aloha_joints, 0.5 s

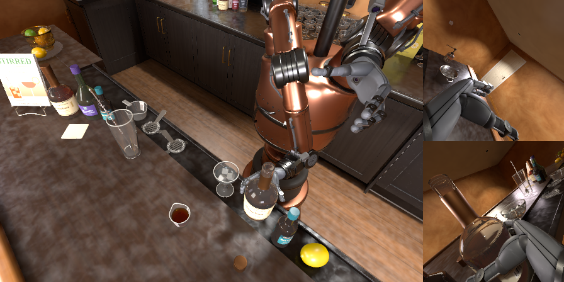R joints -35 108 5 76 46 -94 68, 485 150 74, 89 44 -11, 44 -90 -2, 81, tips 14 -21 97, 17 99 98, 3 100 100, -10 100 96. L joints -2 9 0 139 23 -63 68, 517 234 501, 95 -31 5, -31 -94 16, 81, tips 13 10 103, 18 -89 104, 3 -89 105, -11 -90 102. Torso joints 431. Camera 854 306 708, -48 -48 -73, -70 71 0
[-0.042, 0.164, -0.004, 2.420, 0.403, -1.107, 1.191, 1.00, 0.013, 0.010, 0.103, 0.018, -0.089, 0.104, 0.003, -0.089, 0.105, -0.011, -0.090, 0.102, -0.616, 1.879, 0.079, 1.332, 0.807, -1.649, 1.178, 1.00, 0.014, -0.021, 0.097, 0.017, 0.099, 0.098, 0.003, 0.100, 0.100, -0.010, 0.100, 0.096, 0.431]

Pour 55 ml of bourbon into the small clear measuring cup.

[-0.042, 0.164, -0.004, 2.420, 0.404, -1.107, 1.191, 1.00, 0.013, 0.010, 0.103, 0.018, -0.089, 0.104, 0.003, -0.089, 0.105, -0.011, -0.090, 0.102, -0.639, 1.567, 0.141, 1.682, 0.859, -1.723, 1.168, 1.00, 0.013, -0.021, 0.098, 0.017, 0.099, 0.098, 0.003, 0.100, 0.100, -0.010, 0.101, 0.096, 0.431]
